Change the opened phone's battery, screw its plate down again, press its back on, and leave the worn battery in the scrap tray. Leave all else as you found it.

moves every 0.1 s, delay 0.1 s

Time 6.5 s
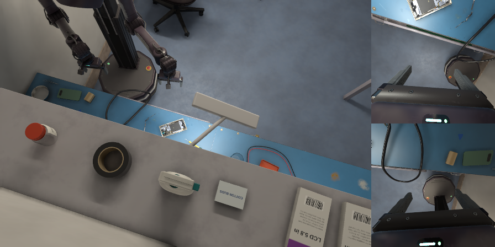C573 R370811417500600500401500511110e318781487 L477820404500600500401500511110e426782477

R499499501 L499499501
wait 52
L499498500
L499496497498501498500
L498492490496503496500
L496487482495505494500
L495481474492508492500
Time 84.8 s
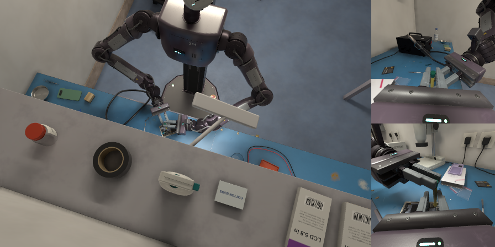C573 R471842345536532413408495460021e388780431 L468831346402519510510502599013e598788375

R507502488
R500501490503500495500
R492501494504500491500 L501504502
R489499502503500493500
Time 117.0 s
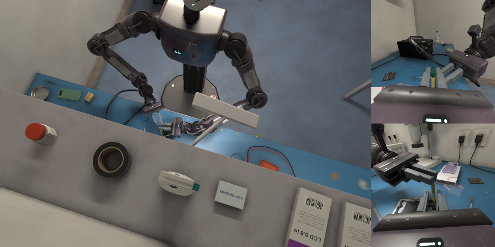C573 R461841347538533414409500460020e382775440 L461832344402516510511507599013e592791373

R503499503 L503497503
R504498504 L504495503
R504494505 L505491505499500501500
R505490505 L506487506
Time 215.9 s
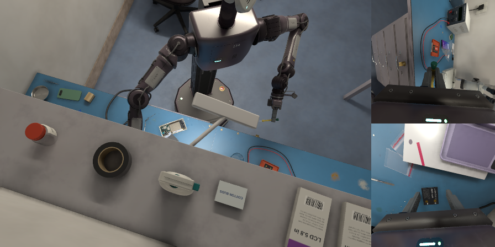C573 R432856288500600500526500403066e444754355 L622824350496557418474420445007e653779479

hold
hold
hold
hold
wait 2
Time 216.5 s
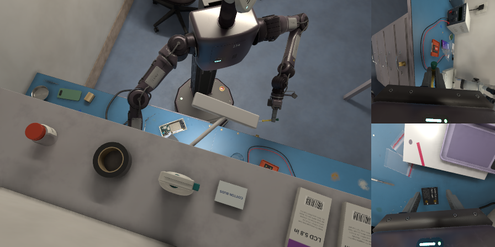C573 R432856288500600500526500403066e444754355 L622824350496557418474420445007e653779479

hold
hold
hold
hold
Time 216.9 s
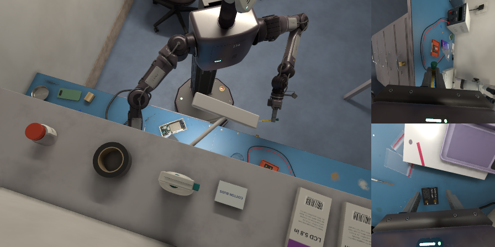C573 R432856288500600500526500403066e444754355 L622824350496557418474420445007e653779479

hold
hold
hold
hold
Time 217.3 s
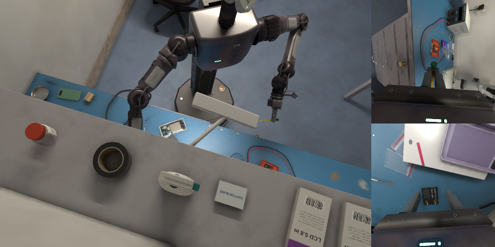C573 R432856288500600500526500403066e444754355 L622824350496557418474420445007e653779479

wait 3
R500502503
R499505504
R498507505
R497509506500501500500
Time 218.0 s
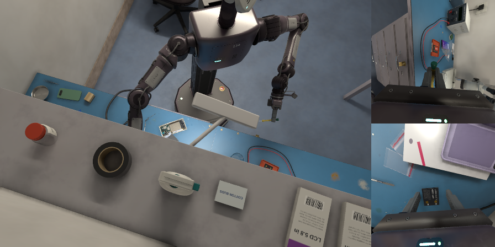C573 R432858289500600500526500403066e444755355 L622824350496557418474420445007e653779479

R497510506
R499509504
R500507502
R500504501
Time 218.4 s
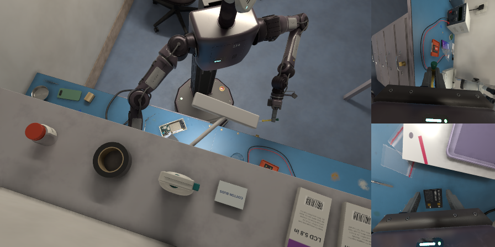C573 R431863290500600500525500403066e445758355 L622824350496557418474420445007e653779479

hold
hold
hold
R501499502
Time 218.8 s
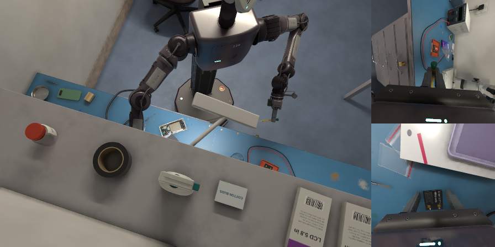C573 R430863290500600500525500403066e445758355 L622824350496557418474420445007e653779479

R501501502
R500502501
R500503501
R500503501
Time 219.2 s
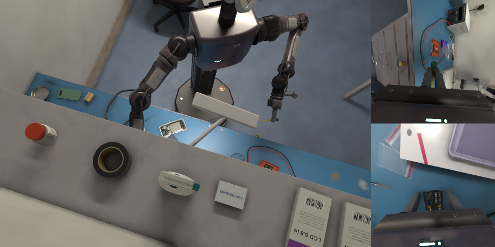C573 R431864290500600500525500403066e446759355 L623823350496557418474420445007e653779479

R500499501
hold
hold
R501499502
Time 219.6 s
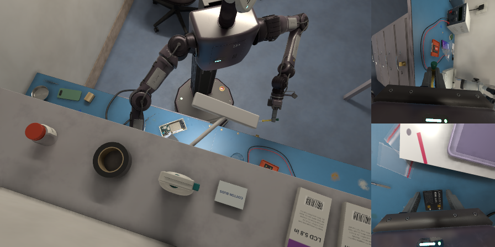C573 R430864290500600500525500403066e446759355 L622824349496557418474420445007e653779479

hold
hold
hold
R501498502500500500497
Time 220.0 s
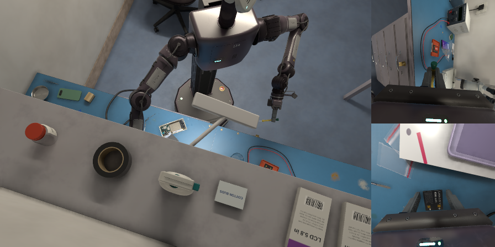C573 R430864290500600500525500403066e445759355 L622824350496557418474420445007e653779479

hold
hold
hold
R500499501500500500497
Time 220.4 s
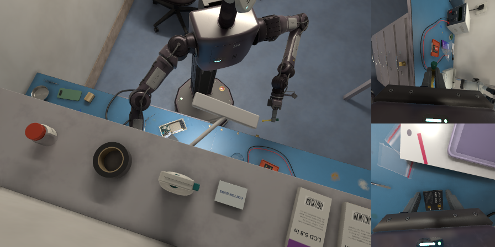C573 R431864290500600500525500403063e445758355 L622824350496557418474420445007e653779479

hold
R501499502500500500497
hold
R501498501500500500497
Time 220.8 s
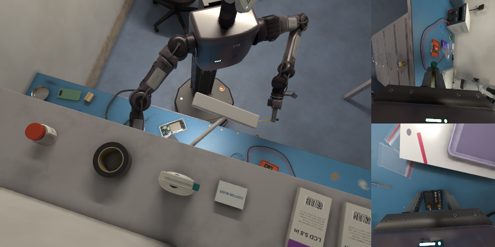C573 R431864290500600500525500403057e445759355 L622824350496557418474420445007e653779479

R500498501
R500499501499500500497
R501499502
R501499502500500500497
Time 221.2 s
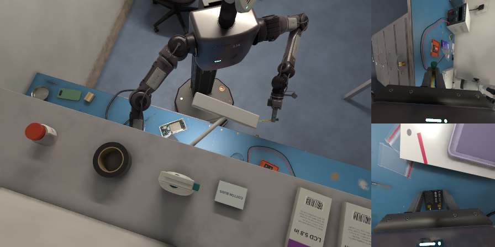C573 R431864290500600500525500403051e445758355 L622824350496557418474420445007e653779479

hold
hold
hold
hold
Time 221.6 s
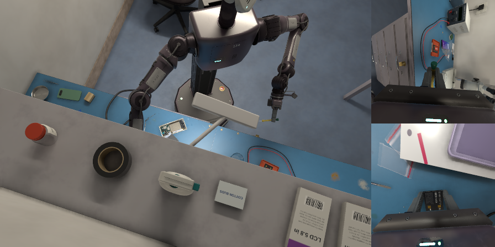C573 R431864290500600500525500403050e445758355 L622824350496557418474420445007e653779479

hold
hold
hold
hold
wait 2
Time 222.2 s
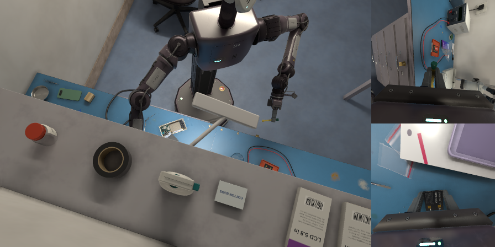C573 R431864290500600500525500403050e445758355 L622824350496557418474420445007e653779479

hold
hold
hold
hold
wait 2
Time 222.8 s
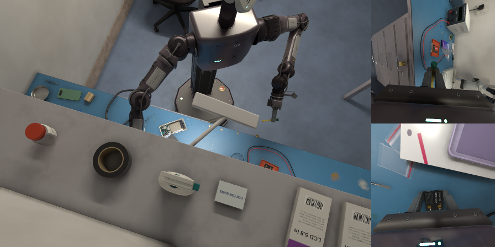C573 R431864290500600500525500403050e445758355 L622824350496557418474420445007e653779479

hold
hold
hold
hold
